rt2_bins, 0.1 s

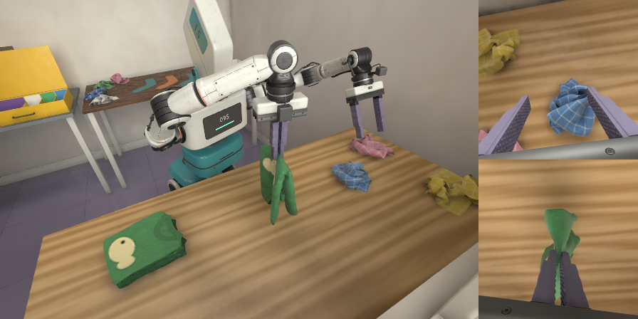R 493 -97 1067, 0 0 -100, 53 85 0, 7. L 611 297 1011, 44 -16 -88, -34 -94 0, 91. Base. Camera 826 -543 1450, -60 54 -59, 70 71 -6

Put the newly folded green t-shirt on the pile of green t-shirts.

0 128 128 128 128 128 128 242 128 128 128 128 128 128 75 128 128 121
